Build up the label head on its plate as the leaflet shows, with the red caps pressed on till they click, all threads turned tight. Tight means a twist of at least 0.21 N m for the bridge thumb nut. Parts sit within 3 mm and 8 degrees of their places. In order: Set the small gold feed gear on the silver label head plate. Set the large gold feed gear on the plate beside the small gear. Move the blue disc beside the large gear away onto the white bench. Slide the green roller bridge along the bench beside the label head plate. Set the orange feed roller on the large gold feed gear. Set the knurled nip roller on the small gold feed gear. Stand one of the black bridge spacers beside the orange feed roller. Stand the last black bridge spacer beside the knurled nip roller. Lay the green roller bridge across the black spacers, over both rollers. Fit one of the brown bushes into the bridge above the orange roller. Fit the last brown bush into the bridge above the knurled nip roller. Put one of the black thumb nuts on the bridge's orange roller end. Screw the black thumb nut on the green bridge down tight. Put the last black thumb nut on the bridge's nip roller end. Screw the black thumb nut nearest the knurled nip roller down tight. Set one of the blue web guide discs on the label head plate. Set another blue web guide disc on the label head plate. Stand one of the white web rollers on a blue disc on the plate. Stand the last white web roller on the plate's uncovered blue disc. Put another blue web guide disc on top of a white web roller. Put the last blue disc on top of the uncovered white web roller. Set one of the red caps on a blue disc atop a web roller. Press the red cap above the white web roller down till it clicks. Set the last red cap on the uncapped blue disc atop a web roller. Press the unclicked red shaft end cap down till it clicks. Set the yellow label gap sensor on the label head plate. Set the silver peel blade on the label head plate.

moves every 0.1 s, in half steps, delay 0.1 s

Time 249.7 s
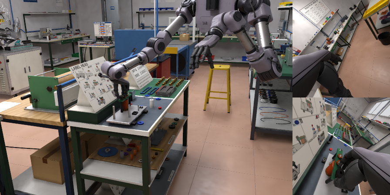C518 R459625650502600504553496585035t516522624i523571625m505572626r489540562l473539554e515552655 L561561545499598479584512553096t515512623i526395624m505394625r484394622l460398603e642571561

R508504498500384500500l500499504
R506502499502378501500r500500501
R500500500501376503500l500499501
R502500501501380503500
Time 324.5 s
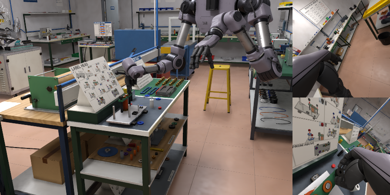C518 R470626679500600504498496600027t516526624i522567625m505569624r488543556l472540550e544580687 L562561545499598479584512553096t515512623i526395624m505394625r484394622l460398603e642571562

R500500500500492500500m500499500
R500500500500452500500
R503502499500408500500
R506502501500384500500t500499501i500501500r500499502l500499502
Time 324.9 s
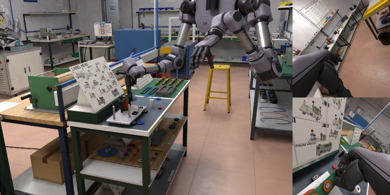C518 R469626679499600504486496599029t516526623i522569625m505570624r488543556l472540550e546581688 L561561545499598479584512553096t515512623i526395624m505394625r484394622l460398603e642571561

R504500500500382500500
R502498501500380500500t499498501m500501501r500498504l500499504
R503500502499382502500i500501500r500499505l500499505
R503500502499378502500t499498500m500501501r500499506l500499505
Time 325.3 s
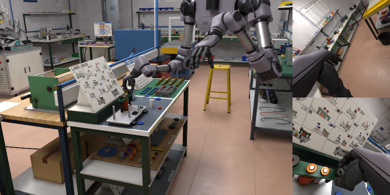C518 R470626679498600503424496564031t516525624i523570625m505570624r488542557l472539552e563584705 L562561545500598479584512553096t515512623i526395624m505394625r484394622l460398603e642571561

R502498501497378501500r500499505l500499504
R502498501497380501500r500499504l500499503
R502498501497380501500
R501498503498386499500
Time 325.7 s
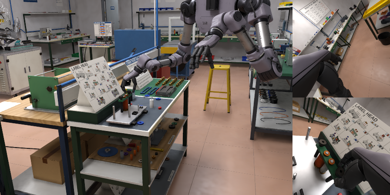C518 R470626679496600500404497474034t515523624i523571625m505571625r489540565l473538558e563576732 L562561545499598479584512553096t515512623i526395624m505394625r484394622l460398603e642571561

R499498502498394499500
R499498502498394499500
R499498502497398498500
R497498501498394496500
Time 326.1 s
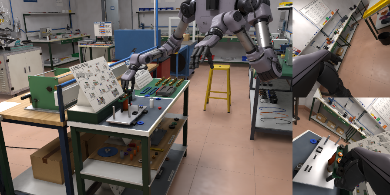C518 R470627680498600498451497413034t515522624i523571625m505571625r489540566l473537559e546561750 L562561545499598479584512553096t515512623i526395624m505394625r484394622l460398603e642571561

R496496500499388497500
R497496498498380499500t500503500i500497500
R498496499497378498500t500504500i500496500
R502496497498402496500t500504500i500496500
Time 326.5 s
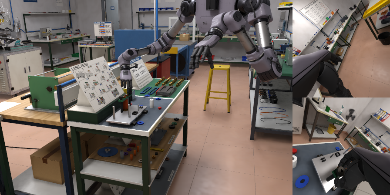C518 R470626680500600498528498404033t515523624i523571625m505571625r489540566l473537559e530560740 L562561545499598479584512553096t515512623i526395624m505394625r484394622l460398603e642571562

R500496496499448497500t500504500i500501500
Rt500503500
Rt500503500
R500500500501500498500t500501500i500499500m500499500
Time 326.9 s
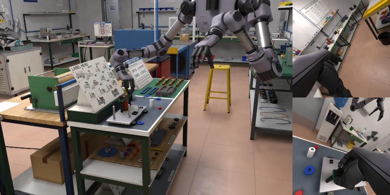C518 R470626680502600497567496425028t515528624i522569625m505571625r489540566l473537559e523564726 L562561545500598479584512553096t515512623i526395624m505394625r484394622l460398603e642571562

Rt501511497i499493499m500494498r500501499l500500499
Rt502522492i499487497m500488496r500500497l500500497
Rt504532486i499483495m500484494r500500497
R501500498500524500500r500500497
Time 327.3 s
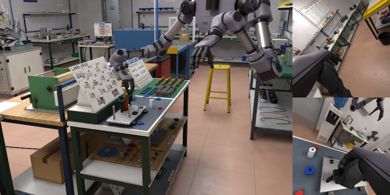C518 R470626680503600497567496425021t515531623i522566625m505568624r489540565l473537558e523564726 L562561545499598479584512553096t515512623i526395624m505394625r484394622l460398603e642571562

R501500498500568500500t503531487i499485495m500485494r500500497l500500498
R503500499502602501500t503530487r500500497l500500498
R503500499501616503500t503529488m500486495r500500497l500500498
R501500498499616502500t503527489i499487496m500486495r500501497l500501498
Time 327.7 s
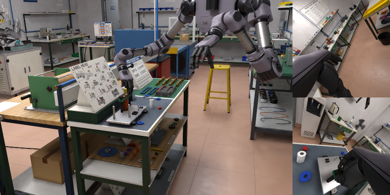C518 R470626680502600498531497405019t515532623i522565625m505567624r489540561l473537555e529561738 L562561545500598479584512553096t515512623i526395624m505394625r484394622l460398603e642571561

R498500499499608502500t504525490i499488496m500487495l500501498
R498500499499602502500t504523492i499489497m500488496r500501498l500501498
R498500499498600503500t505521492m500489496r500501498l500501498
R496500500500602504500i499490497
